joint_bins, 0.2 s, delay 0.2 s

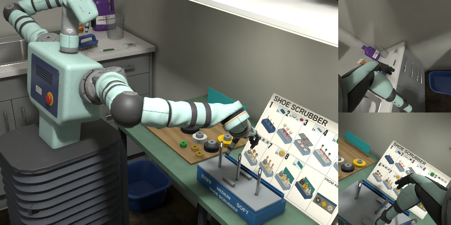R joints 106 138 -113 99 144 -55 -9, 325 -589 199, 7 26 -96, 99 -12 4, 81, tips 13 -14 102, 17 90 104, 3 81 104. L joints 109 120 -76 126 119 -110 103, 380 450 343, 0 0 -100, -76 -65 0, 81, tips 13 10 103, 18 -89 104, 3 -90 105. Torso joints 219. Base. Camera -543 -1285 862, 57 69 -45, 78 -63 2

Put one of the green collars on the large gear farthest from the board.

128 128 128 128 128 128 128 194 128 128 128 128 128 128 128 127 127 128 128 128 128 128 128 128 255 128 128 128 128 128 128 128 128 128 128 128 128 128
